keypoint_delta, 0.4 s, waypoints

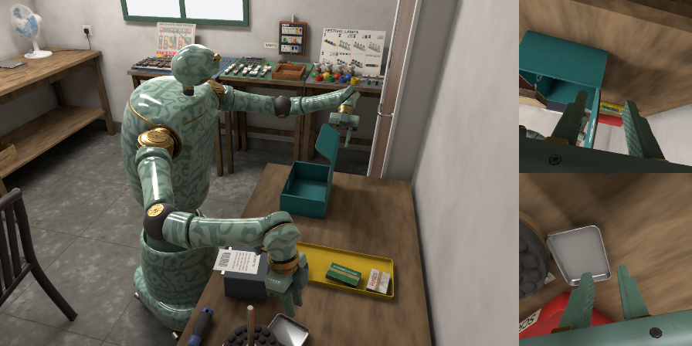R 77 725 567, 19 97 -13, 55 1 83, 26. L 305 669 1265, -23 66 -71, 96 3 -28, 40. Base. Camera 794, 0 53 85, 100 0 0

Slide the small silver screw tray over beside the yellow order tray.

R510546494499501501500501500 L500500500 B500500500
